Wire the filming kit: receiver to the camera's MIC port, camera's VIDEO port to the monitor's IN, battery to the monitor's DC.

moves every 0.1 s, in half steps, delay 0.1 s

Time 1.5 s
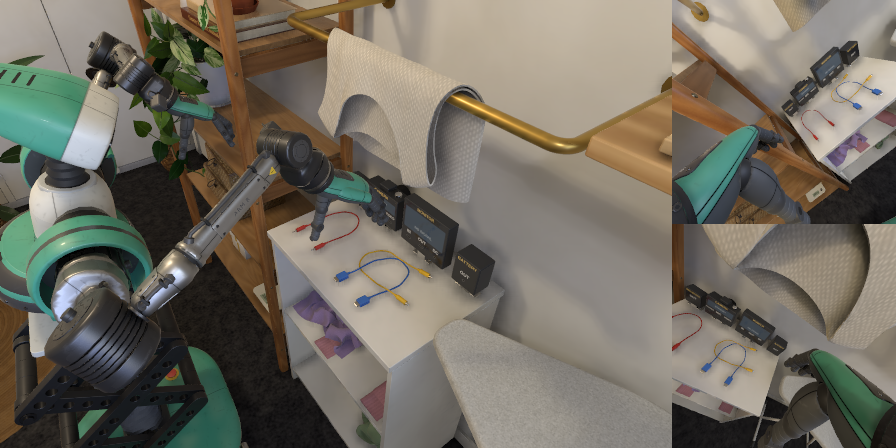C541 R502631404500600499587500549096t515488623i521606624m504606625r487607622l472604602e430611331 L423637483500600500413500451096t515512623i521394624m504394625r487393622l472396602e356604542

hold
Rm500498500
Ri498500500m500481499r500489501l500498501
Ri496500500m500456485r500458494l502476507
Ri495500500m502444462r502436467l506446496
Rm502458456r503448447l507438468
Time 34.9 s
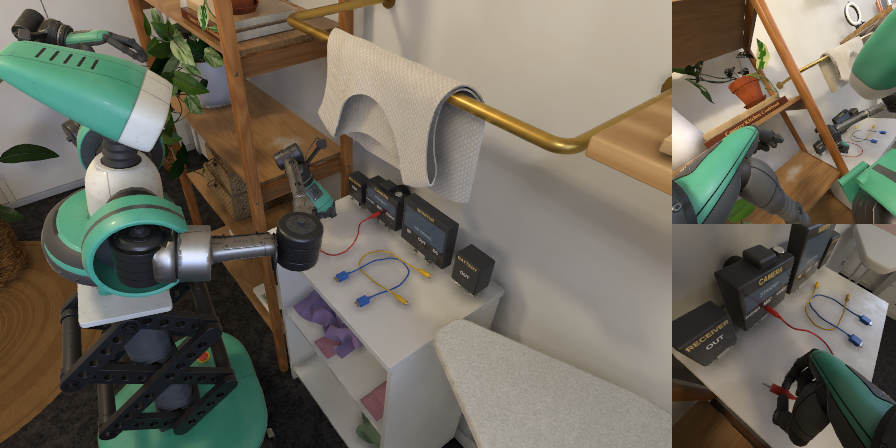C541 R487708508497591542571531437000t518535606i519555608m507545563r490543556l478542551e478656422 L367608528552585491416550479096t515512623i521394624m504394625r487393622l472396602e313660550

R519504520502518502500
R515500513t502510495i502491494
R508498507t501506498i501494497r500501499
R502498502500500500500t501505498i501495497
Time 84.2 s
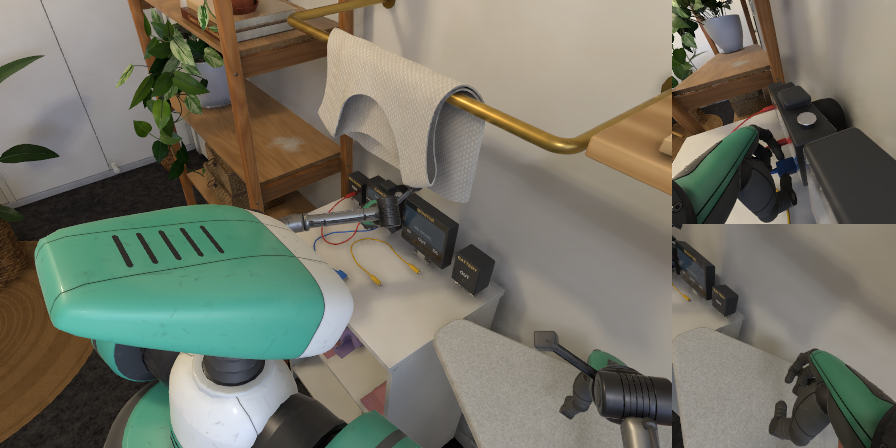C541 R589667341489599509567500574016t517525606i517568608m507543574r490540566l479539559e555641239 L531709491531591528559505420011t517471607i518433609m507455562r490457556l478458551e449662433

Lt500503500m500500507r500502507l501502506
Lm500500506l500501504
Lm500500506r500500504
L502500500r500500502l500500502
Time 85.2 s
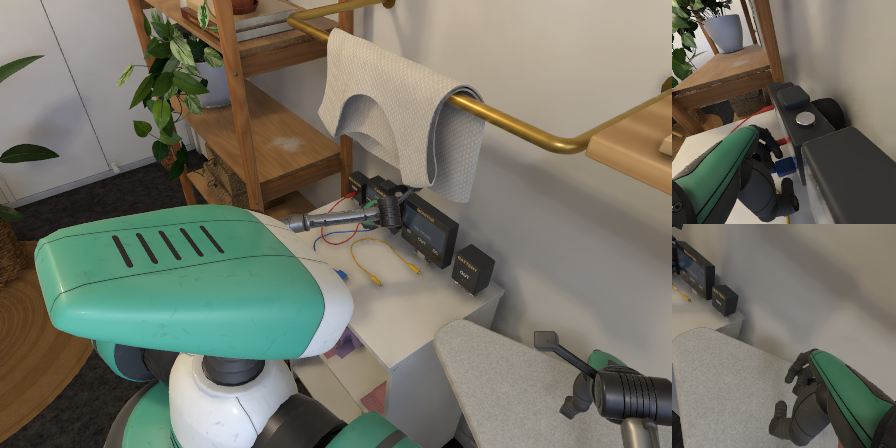C541 R589667341489599509567500574016t517525606i517568608m507543574r490540566l479539559e555641239 L531709491531591528559504420017t517475607i517430608m507456574r490459566l478460559e449662433

L493486495
L488476492
L476466483500502500500
L461462472500506500500
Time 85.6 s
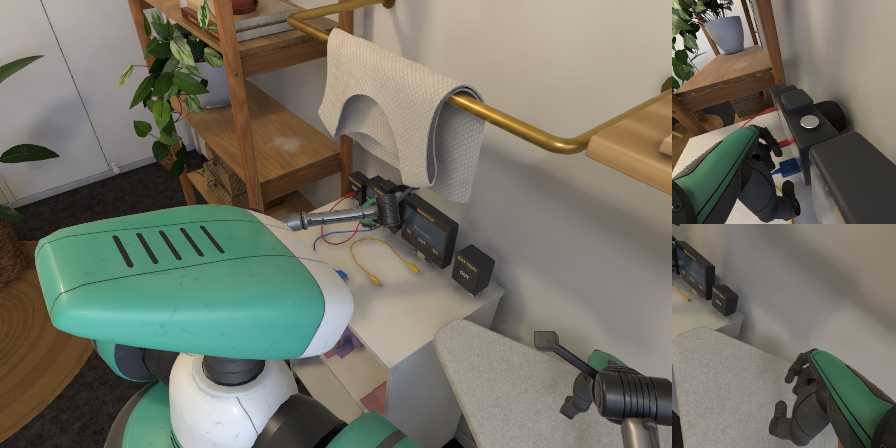C541 R589667341489599509567500574016t517525606i517568608m507543574r490540566l479539559e555641239 L530706490531591528559505420022t517479607i517428608m507456574r490459566l478461560e447662434

L449470462500516500500
L445484453498534500500e398494518
L445500446498554500500e378490512
L449510444498568500500
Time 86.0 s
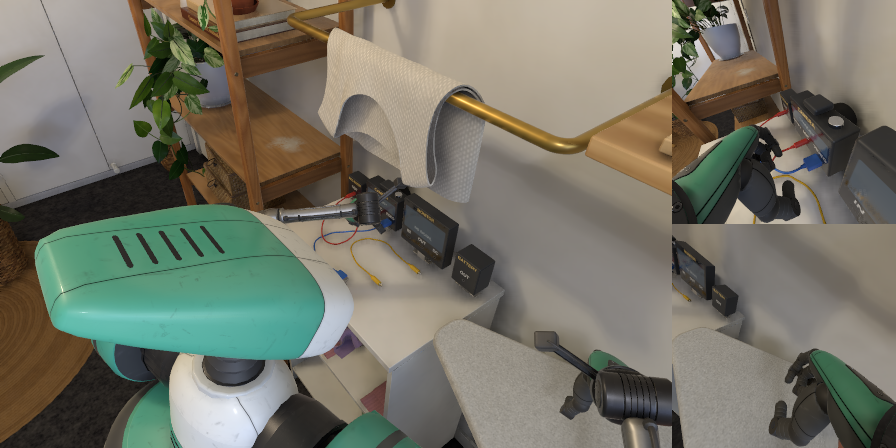C541 R589667341489599509567500574016t517525606i517568608m507543574r490540566l479539559e555641239 L520700482535591524548504412022t517479607i517428608m507456574r490459566l478461560e431661438

L453516443496576501500
L457518444496580501500
L457520444498582500500
L457520444498582500500
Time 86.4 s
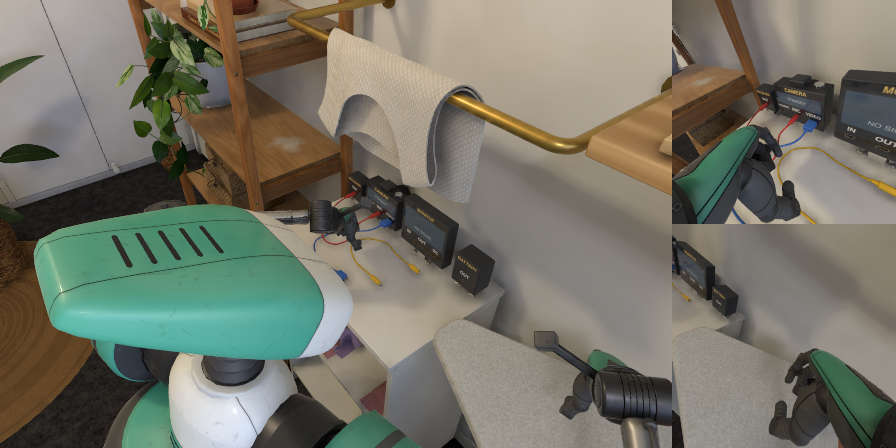C541 R589667341489599509567500574016t517525606i517568608m507543574r490540566l479539559e555641239 L511702470541591501496503400022t517479607i517427608m507456574r490459566l478461560e404658436

L459522445498578500500
L463526451498574500500
L471530461498560498500
L480534476500540498500
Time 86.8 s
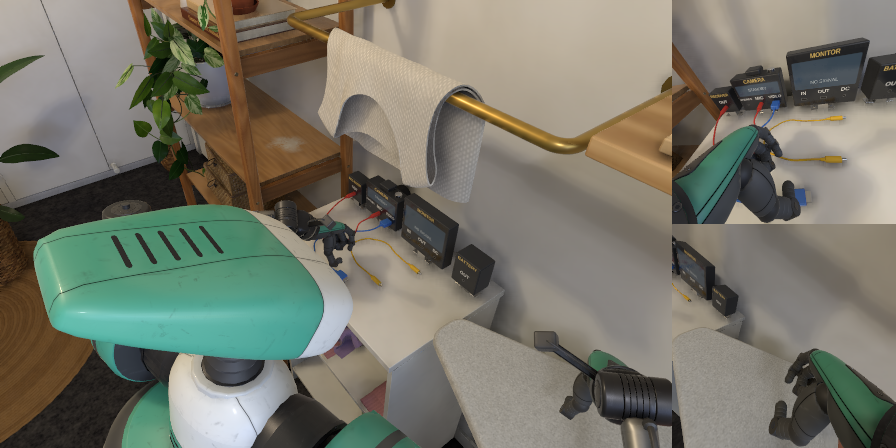C541 R589667340489599509567500574016t517525606i517568608m507543574r490540566l479539559e555641239 L502708457533592478442501418022t517479607i517427608m507456574r490459566l478461560e388653431

L489532486500522500500
L495522495498510500500
L500510498
hold
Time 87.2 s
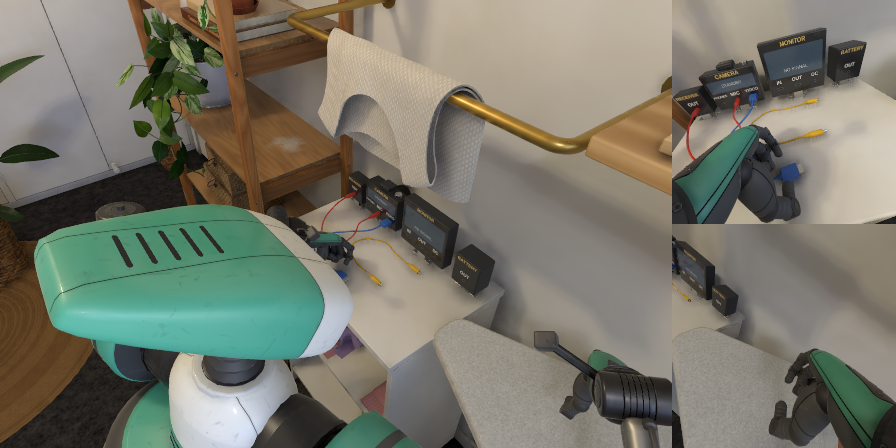C541 R589667341489599509567500574016t517525606i517568608m507543574r490540566l479539559e555641239 L498714453528591471427500432022t517479607i517427608m507456574r490459566l478461560e386653430

hold
hold
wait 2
L500500502500502500500t500498499i500502499e500492502
L501504504500506502500t500495498i500505498m500500499r500500498l501499499
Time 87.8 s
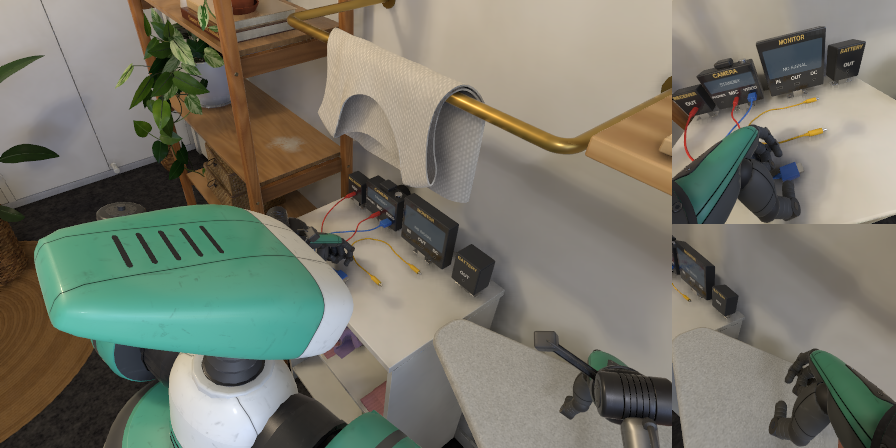C541 R589667341489599509567500574016t517525606i517568608m507543574r490540566l479539559e555641239 L499714453528591470427500432022t517479607i517427608m507456574r490459566l478461560e386654430

L501506506498508502500t500498499i500502499m500501500r500501500l501500500
L500510502t500495499i500505499m500500498r500500498l500499498
L500510500t500501501i500498501m500500501r500500501l500500501
L500510500
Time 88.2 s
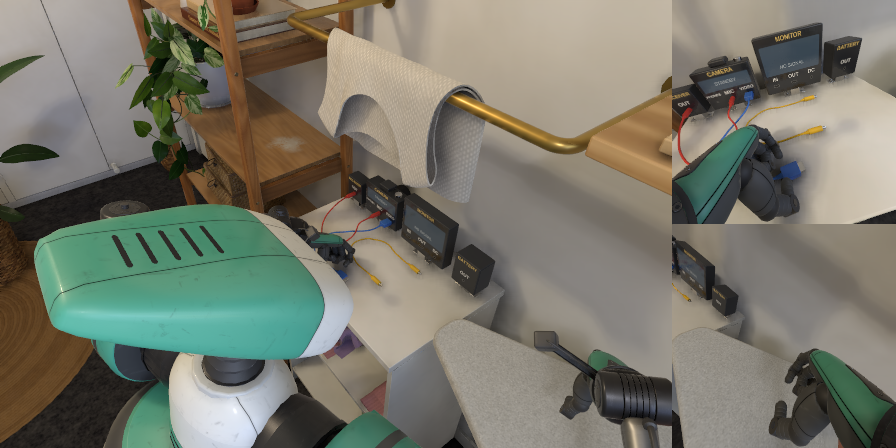C541 R589667341489599509567500574016t517525606i517568608m507543574r490540566l479539559e555640239 L499716454525591468424499435016t517475605i517432607m507456573r490460565l479461559e388653430

L500508500
L500510500
L500510500
L498510500
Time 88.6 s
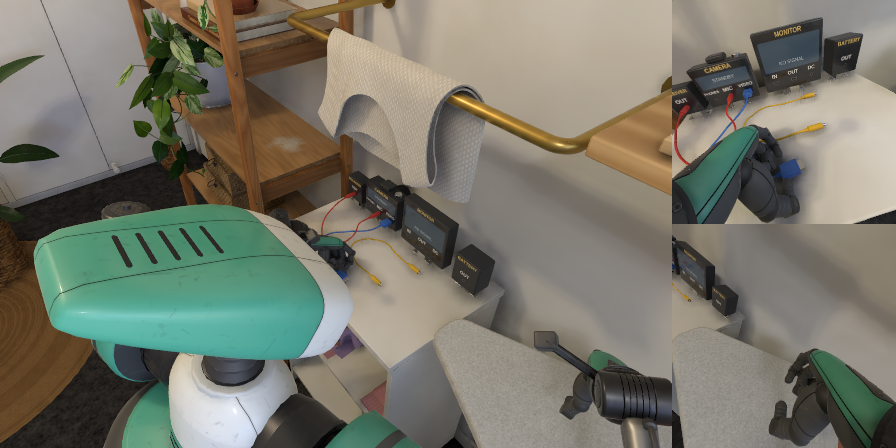C541 R589667341489599509567500574016t517525606i517568608m507543574r490540566l479539559e555640239 L499718454525591468424499435019t517477606i517429608m507456574r490459566l479461560e388654431

L498510500
L500510500
L500510500
L500498500
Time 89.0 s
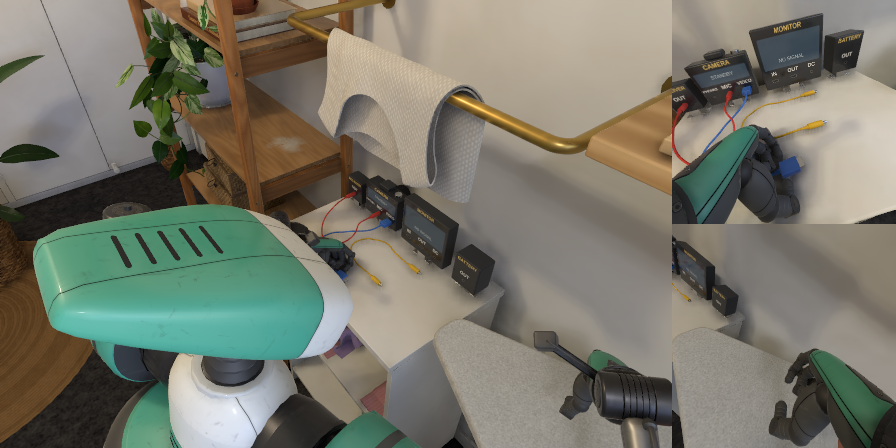C541 R589667340489599509567500574016t517525606i517568608m507543574r490540566l479539559e555640239 L499720454526591468424499435019t517477606i517429607m507456574r490459566l479461560e389654431

hold
Li499500500
hold
hold
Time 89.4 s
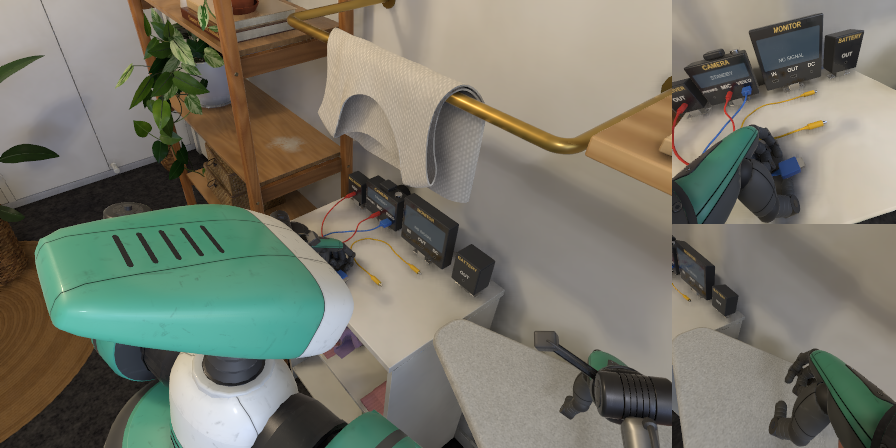C541 R589667341489599509567500574016t517525606i517568608m507543574r490540566l479539559e555641239 L499720454525591468424499435019t517477606i517429607m507456574r490459566l479461560e389654431

hold
Lt500495500i500505500
L500500500
Li501505500
Li500505500
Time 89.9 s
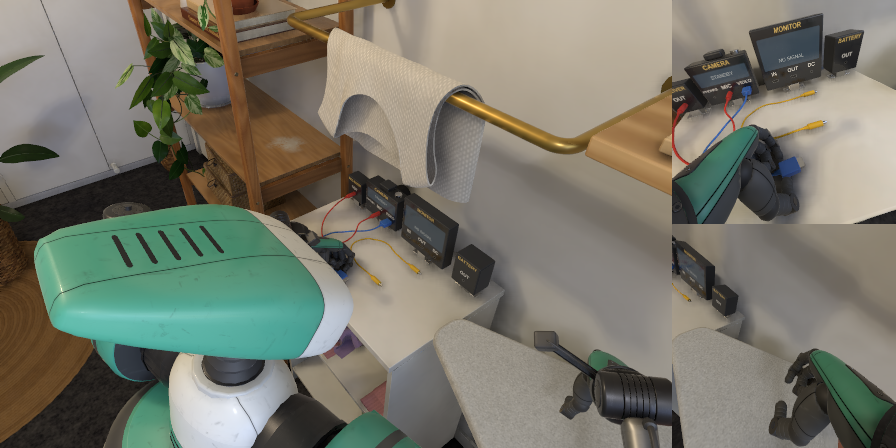C541 R589667341489599509567500574016t517525606i517568608m507543574r490540566l479539559e555640239 L499720454525591468424499435016t517475606i517431608m507456574r490459566l479461560e389654431

Li500505500
Lt500498500i500505500
Lt501497500i501505500
Lt500500499i500501500
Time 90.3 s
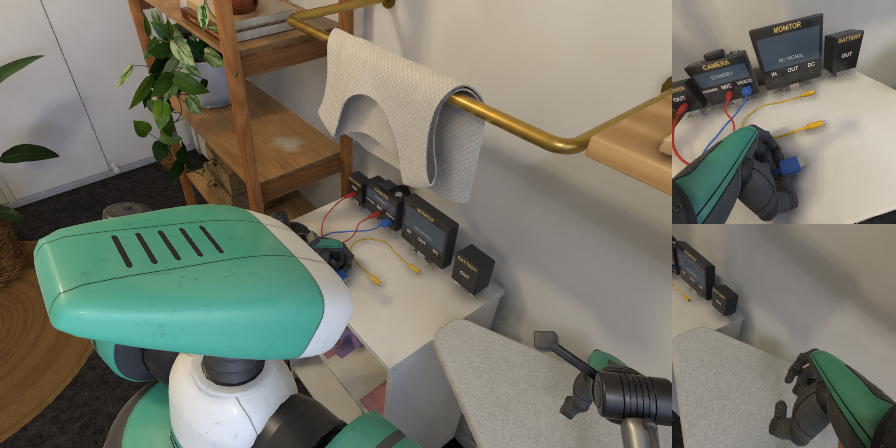C541 R589667341489599509567500574016t517525606i517568608m507543574r490540566l479539559e555640239 L499720454525591468424499435009t517472606i518438608m507456574r490459566l479461560e389654431

Lt500498498i500503498m500500499r500500498l500500498
Lt500495498i501505497m500500497r500500497l501500497
hold
Lt500494498i501507497m500500497r500500497l501499497
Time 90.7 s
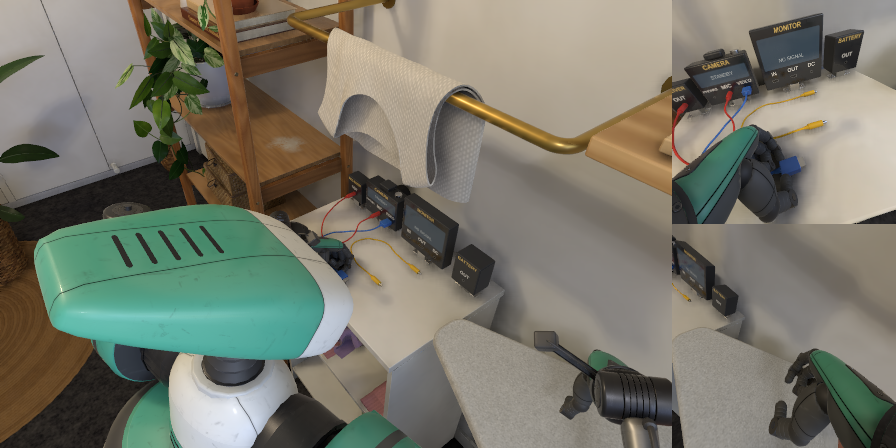C541 R589667341489599509567500574016t517525606i517568608m507543574r490540566l479539559e555640239 L499720454525591468424499435008t517470606i518438608m507456572r490459564l479461558e389654431

Lm500500497r500500497
Lm500500497l500500498
Lm500500497r500500497l500500498
L500498500t501489495i502512493m500500497l500500498
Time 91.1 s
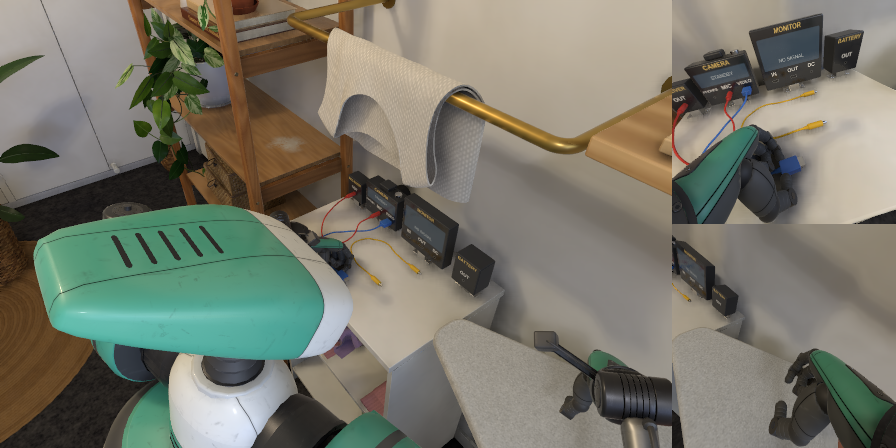C541 R589667341489599509567500574016t517525606i517568608m507543574r490540566l479539559e555640239 L499720454526591468424499435008t517470606i518438608m507456569r490460561l479460555e389654431

L500494500t502483491i504518489m500500497r500499497l500499498
L502484502500496500500t502481490i504520488m500500497l500499498
L507470503500488500500t502480489m500500497r500499498
L517462504500474500500i504521487m500499498r500499498l500499498
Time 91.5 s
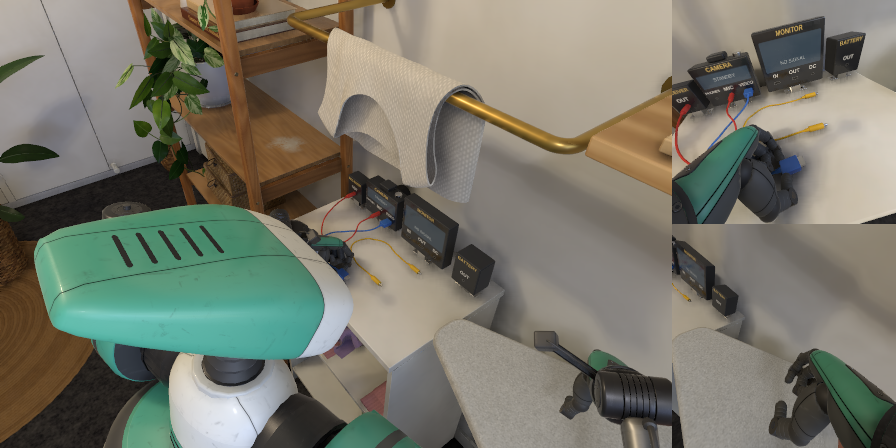C541 R589667341489599509567500574016t517525606i517568608m507543574r490540566l479539559e555641239 L499717454526591469426499433007t518470607i518438608m507456565r490459558l478459553e388654431

L531462510500456500500m500499498
L542466513500440502500r500499499
L549470518500428500500
L551476519500422500500
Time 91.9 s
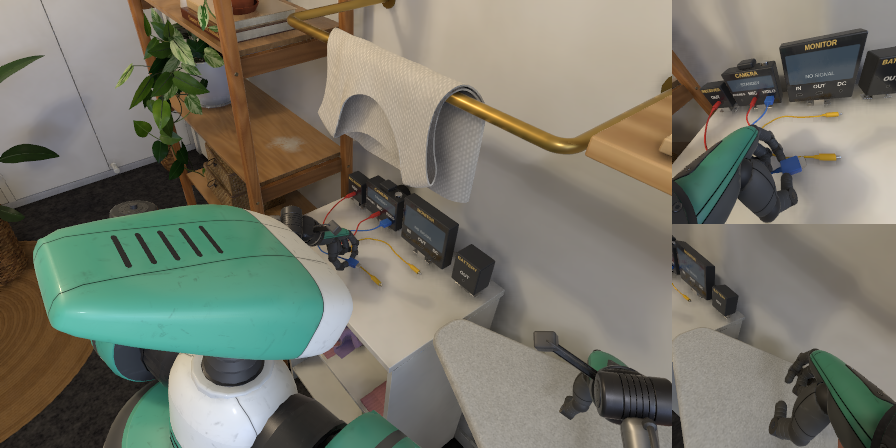C541 R589667340489599509567500574016t517525606i517568608m507543574r490540566l479539559e555640239 L506710457535592481454499411008t518470607i519439609m507455563r490458556l478458551e392655432

L551486517500420500500
L548498514502420500500e611530519
L543508511500422502500
L541514509500426502500
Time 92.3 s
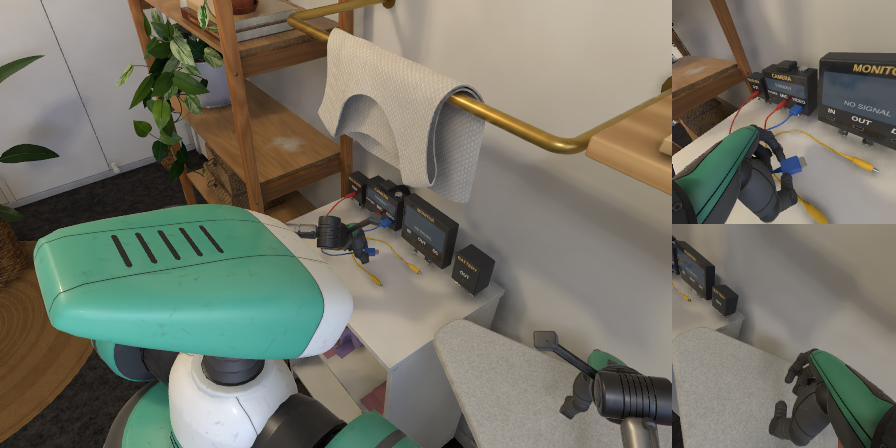C541 R589667341489599509567500574016t517525606i517568608m507543574r490540566l479539559e555640239 L517707462541591505511500401008t518470607i519438609m507455563r490458556l478458551e412662437

L543516511500432502500
L542514513500446502500
L536508515500466502500
L527504512500482500500
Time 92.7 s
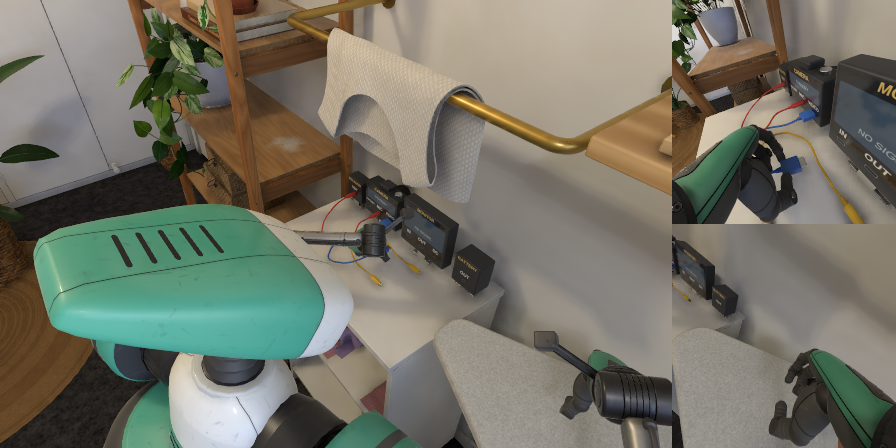C541 R589667341489599509567500574016t517525606i517568608m507543574r490540566l479539559e555640239 L525710465535591521551500414008t518469607i519438609m507455563r490458556l478458551e436667435

L516502509
L505500505
L500500502
L500500500
